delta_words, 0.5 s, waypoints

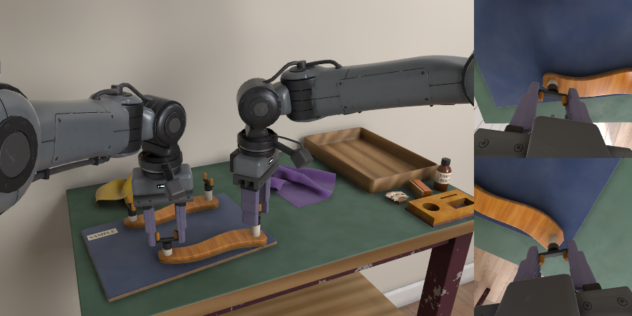R 35 408 671, 0 100 0, 43 0 90, 39. L -121 419 612, 0 100 0, 98 0 20, 39. Base. Camera 480, 0 41 91, 100 0 0

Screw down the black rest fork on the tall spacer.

R right 2 down 1 cw 68 close 10 L right 2 down 1 cw 67 close 10 B500500500
